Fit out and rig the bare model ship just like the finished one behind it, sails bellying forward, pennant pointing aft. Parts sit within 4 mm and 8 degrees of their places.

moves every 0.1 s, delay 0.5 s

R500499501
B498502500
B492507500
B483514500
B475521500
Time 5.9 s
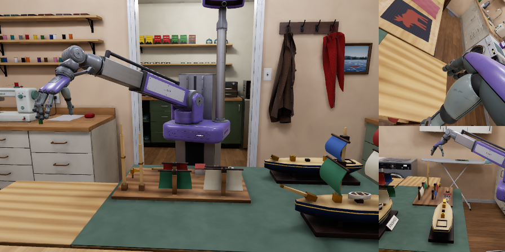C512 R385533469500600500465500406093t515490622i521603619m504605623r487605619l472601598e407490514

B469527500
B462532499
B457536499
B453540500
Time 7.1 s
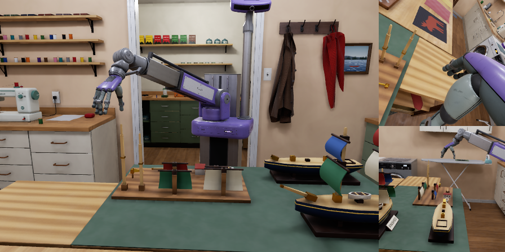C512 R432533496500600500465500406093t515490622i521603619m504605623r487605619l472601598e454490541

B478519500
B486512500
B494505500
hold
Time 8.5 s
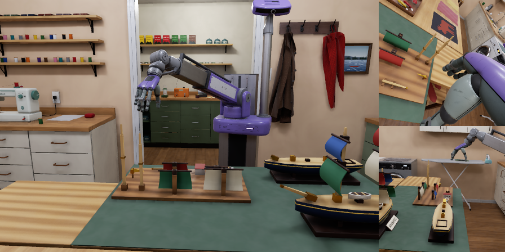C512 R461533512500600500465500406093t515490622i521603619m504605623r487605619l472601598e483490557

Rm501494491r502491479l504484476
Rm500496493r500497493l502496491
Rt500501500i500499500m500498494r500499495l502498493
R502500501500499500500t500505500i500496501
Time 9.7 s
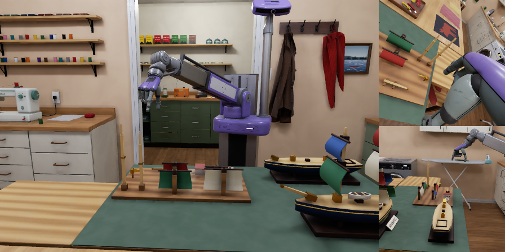C512 R463535512498600498472498404051t515499622i515595621m506537587r491532578l481533571e485493558

R519516497497482505500t500501500
R518516497496482505500t500502500
R518515497496482505500t500503500
R518514497497482505500t500506499i500491500m500499499r500499499l501499499
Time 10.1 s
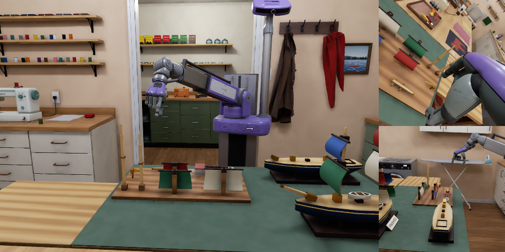C512 R470541510491599493497493400038t515508622i515587622m506537587r491532578l481533571e488500559

R518515497497482504500t500499500i500499500m500499500r500500499l501500500
R517515497497482504500t500501500i500499500
R518516497497482505500t500499500i500505500
R518516497497482505500
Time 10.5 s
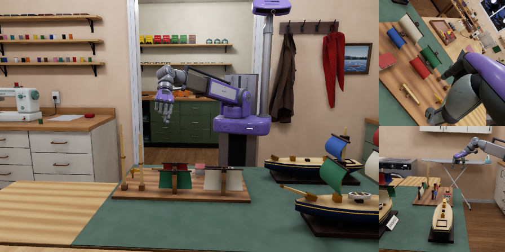C512 R478548507487598485524488404036t515509622i515584623m506537587r491532578l481533571e490507559

R518515497496482504500
R517515497496482504500m500501500
R517515497497482505500
R517515497497482505500
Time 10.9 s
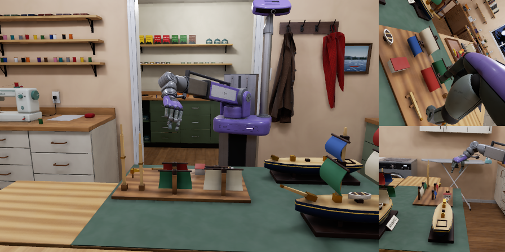C512 R485554505485596477550487414032t515511622i515582623m506536587r491531578l481532570e492514558

R518515497497482504500
R517515497497482505500
R517516497497482505500
R517516496497482505500
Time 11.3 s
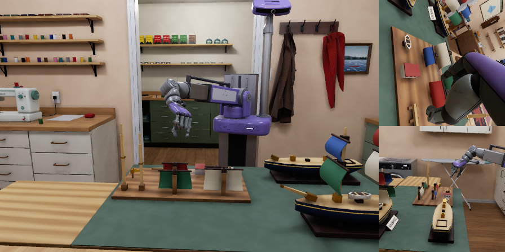C512 R493561503485593468572488432034t515511622i515584623m506536587r491532578l481532570e494520555

R517515496497482504500
R516516496497482504500
R515516496497484504500
R513515496497487504500
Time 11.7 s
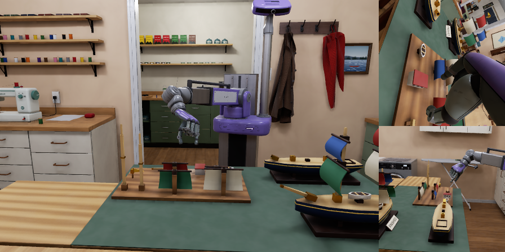C512 R501568501487591460589492454034t515511622i515585623m506537587r491532578l481532570e496526550

R509514496498490503500
R505511495499494501500
R501509495
R500506497
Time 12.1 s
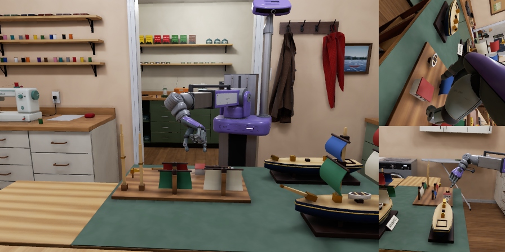C512 R508576499493588453598497480034t515511622i515585623m506537587r491532578l481532570e498532545

hold
hold
hold
hold
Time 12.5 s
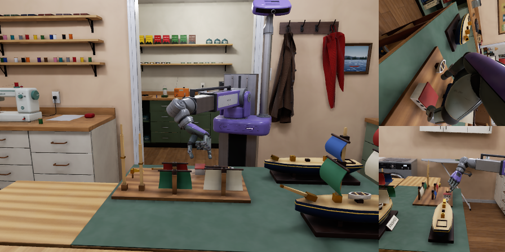C512 R511581496496587450600500492034t515511622i515585623m506537587r491532578l481532570e499536541

hold
R499498502
hold
R500498501
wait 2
R500503499
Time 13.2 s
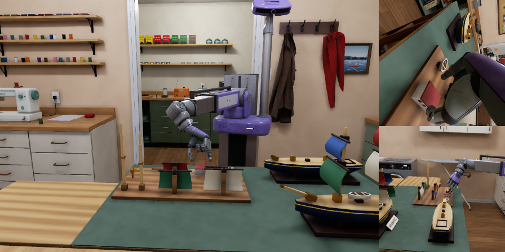C512 R511583495496587450600500492034t515511622i515585623m506537587r491532578l481532570e499537541

R499508496500499500500
R499512493
R499515491
R499514493
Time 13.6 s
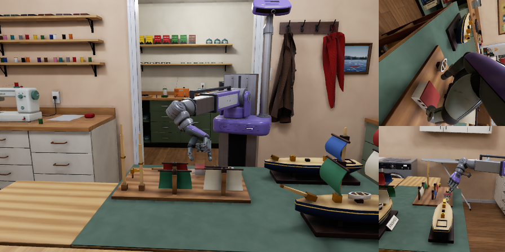C512 R511582495496587450600500492034t515511622i515585623m506537587r491532578l481532570e499537541

R499510495
R500504498
hold
R500499501
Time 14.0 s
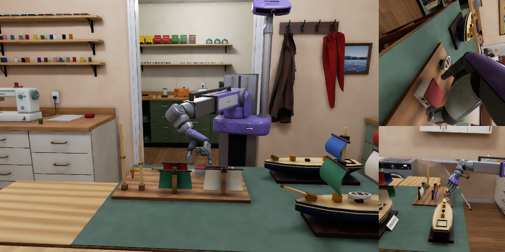C512 R511587492497587450600500493034t515511622i515585623m506537587r491532578l481532570e498541537

hold
Rt500501500i499499500
Rt500504500i499495500
Rt500508500i500492500
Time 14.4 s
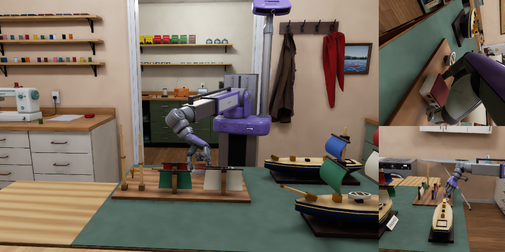C512 R511590491497587450600500493034t515511622i515585623m506537587r491532578l481532570e498543536

Rt500510500i500490500
Rt500508500i500489500
Rt500505500i500495500
Rt500499500
Ri501493499m500499499l501500500
Rt501505498i502487498m500498496r500499496l501499497
Rt502511497i502484497l502499496
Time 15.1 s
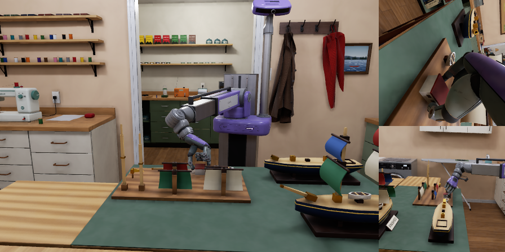C512 R511590491497587450600500493021t515520622i515575623m506537587r491532578l481532570e498543536

Rt502514497i501489498m500498496r500499496
Rt502517496i501488498m500498496r500499496l502500496
Rm500498496r500499496l502500496
Rt501515497m500499496r500499496
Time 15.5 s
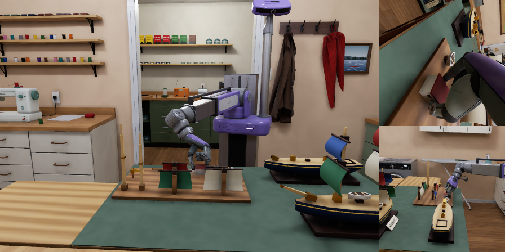C512 R511590491497587450600500493019t515519622i515570623m506536586r491532578l482532570e498543536

Rt501514497i502486498m500499496r500499496l501499496
R500498501m500499496r500499496l500499496
R500494501m500499496r500499496
R501489501t501514497i501488497m501499496r500499496l500500497
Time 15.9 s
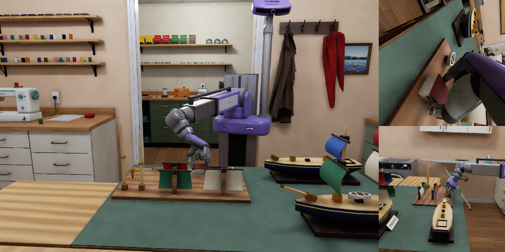C512 R511590491497587450600500493016t515520621i515568623m506534581r491530573l483531565e498543536

R505482501500501500500i501489498m501499496r500500496
R511476501500504500500
R525474502499508500500m500500497r500500497
R538475502498512500500
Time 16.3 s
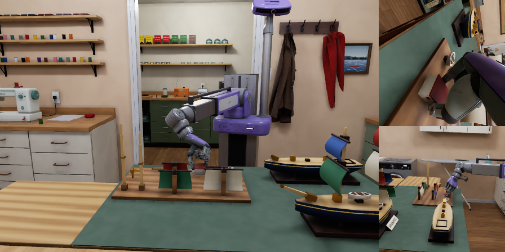C512 R511589491497587450600500493016t515518622i516567623m506532576r492529568l483530559e498543536

R548478502498516500500
R552482502498518500500
R554486503497518500500
R555488503497518500500
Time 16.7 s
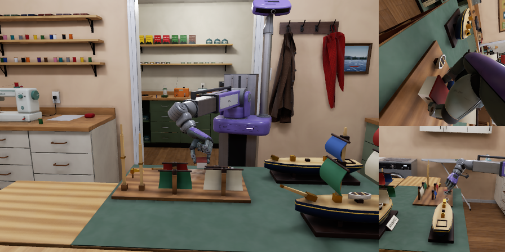C512 R516581491493587450599500487016t515518622i516566623m507532572r492529565l483530557e504535538

R555488502497518500500
R555489502497518500500
R554489502497518499500
R555489502498518499500
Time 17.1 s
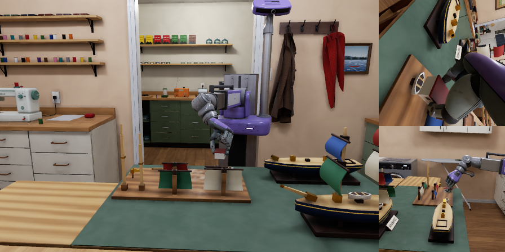C512 R537573491480585451593500462016t515518622i516566623m507532571r492528565l483530557e530530546

R555489502498518500500
R555489502497518500500
R554489501497519499500
R553489501498519499500
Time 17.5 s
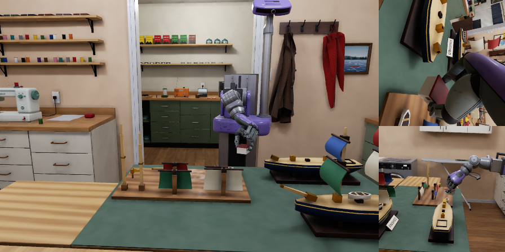C512 R561569491467583456579498439016t515518622i516566623m507532571r492528565l483530557e557527553

R553489501498518499500
R553489501497518500500
R552489501497518500500
R553489501498519500500t503515497m500501499r500501498
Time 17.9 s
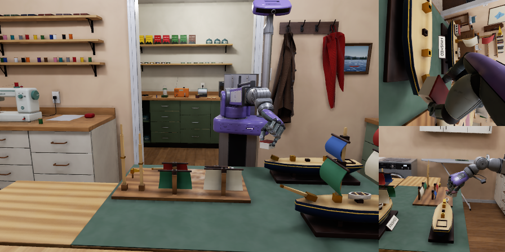C512 R584564491456582464559496420016t515518622i516566623m507532571r492528565l483530557e584525555

R553491499498519500500
R553494496498518499500
R553499492498517499500
R550505488498516500500
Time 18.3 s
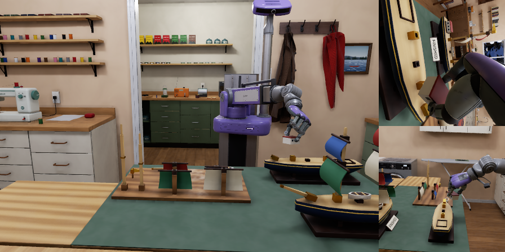C512 R607560491448581474536493407016t515518622i516566623m507532571r492528565l483530557e611522553

R544513481499513500500
R535519477499509500500
R523521478500505500500t500515497
R513520482
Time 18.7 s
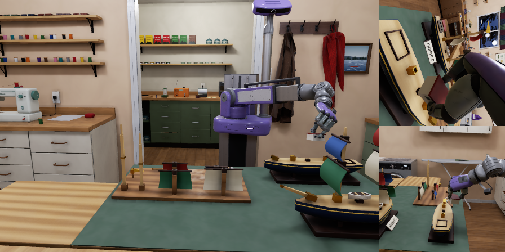C512 R630558490443581486509490401017t517518622i516566623m507533570r492529564l483530557e640520545

R504516490500500499500
R501511496
hold
R499501501
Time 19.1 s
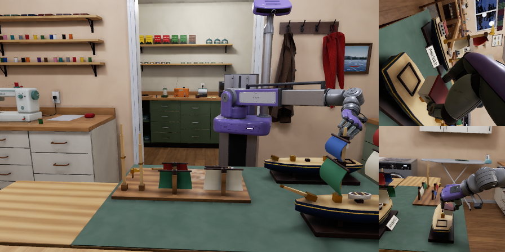C512 R646565481441580494494489401017t517518622i516566623m507533570r492529564l483530557e659527532

R499499501
hold
hold
R498500499500502500500
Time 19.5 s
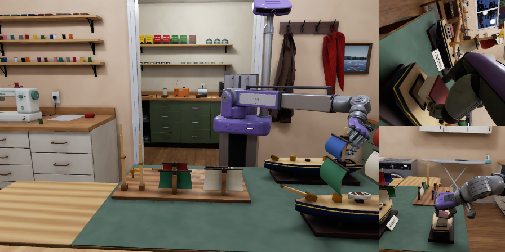C512 R648571478441581495494489401017t516518622i516566623m507533570r492529564l483530557e661531529

R497502497501504500500
R497503497
R498503499501501500500
R499503501
R500503502
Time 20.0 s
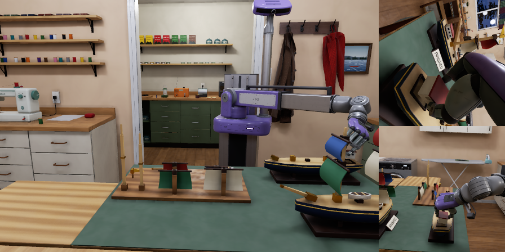C512 R647571478441581495494489401017t516518622i516566623m507533570r492529564l483530557e661532529

R501502502
R502500502
R501500502501500499500
R500501501503501497500
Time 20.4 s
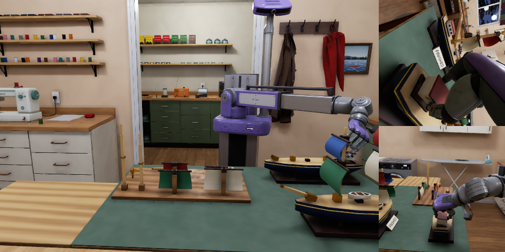C512 R647573477441581498491490401017t516518622i516566623m507533570r492529564l483530557e661533527

R498502499505501495500
R498502498507500494500
R497502499506500495500
R497501499504500496500
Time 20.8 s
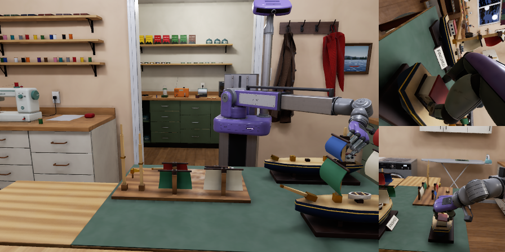C512 R648574477441581498491491401017t516518622i516566623m507533570r492529564l483530557e662533527

hold
hold
R499499501500500499500
hold
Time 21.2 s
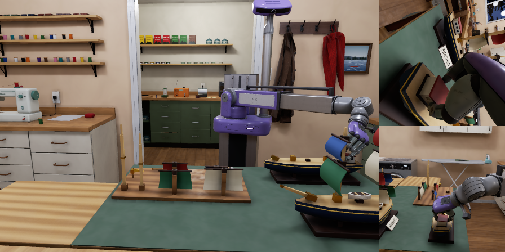C512 R647575477447585505489499401017t515518622i516566623m507533570r492529564l483530557e659531523

R499499500500500500500t501510498i500493499
Rt500502500i500498500r500500499
Rt500499500i500501500r500499500
R499499501r499500500
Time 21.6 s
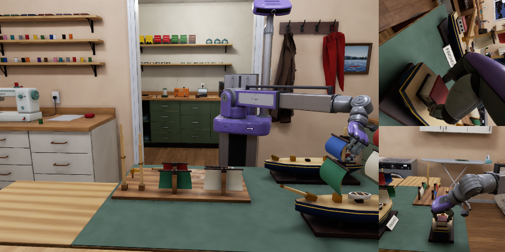C512 R647575477449586507489502401017t515518622i516566623m507533570r492529564l483530557e658530522

Ri500501500r500500499
Rt500499500i500501500r500501500
Rt500497500i500504500
Rt500493500i500511500m500500505r500500503l500501504
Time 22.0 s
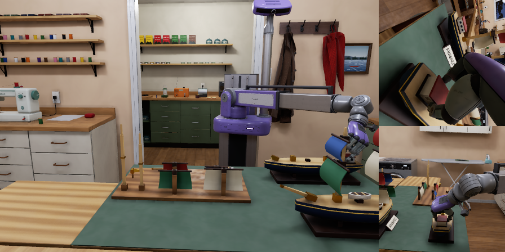C512 R647575476450586507489502401019t515516622i515567623m507533570r492529564l483530557e658530522

R499499501t500492500i500515500m500501506r500499506l500500505
Ri500512500m499502511r499501510l500501509
Rt500498500m499501505l500500505
Rt500501500m499503508l500500505
Rt500502500m500501506r500501503l500500504
Rt500503500r500501503l500502505
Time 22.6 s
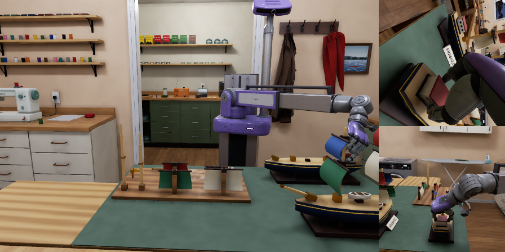C512 R647576476450586507489502401028t515511622i515575623m507533572r492529566l482531559e658530522

Rt500503500m500501503
Rm500501502l500501502
R500498501l500500501
R502494500l500500501
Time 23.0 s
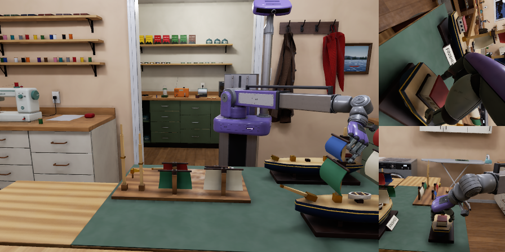C512 R647576477450586507489502401037t515508622i515584623m506535582r491530575l482531566e658530522

R504490500
R505486500
R502485501500500499500
R490487502500500498500
R476490503499500496500
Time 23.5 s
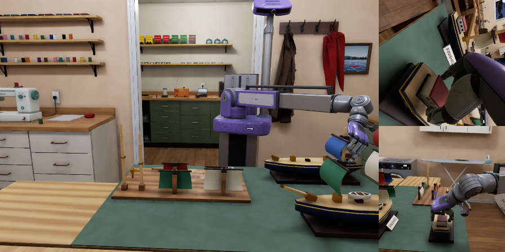C512 R647575477450586507489502401034t515511622i515584623m506536587r491531578l482532570e658530522

R462493504499500495500
R453495505499500494500
R447497505499500493500
R444499506499500492500
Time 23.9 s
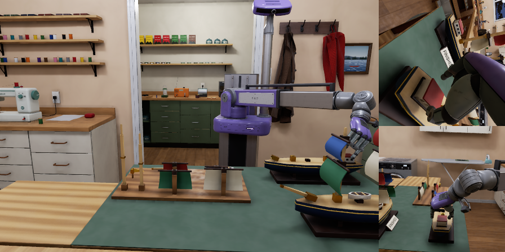C512 R648570476450587507490502401034t515511622i515584623m507536587r491531578l482532570e657525522

R443500506499499493500
R445501506499499493500
R445501506499500493500
R444500506499500493500
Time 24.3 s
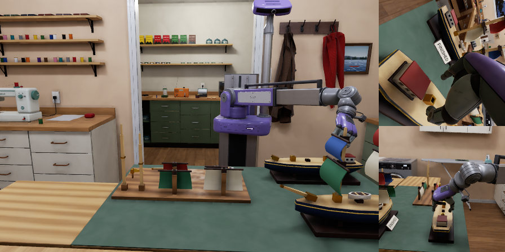C512 R632568478457590506490502401034t515511622i515584623m507536587r491531578l482532570e637522526

R443500506499500493500
R443500506499500493500
R444500506499500493500
R444501506499500493500
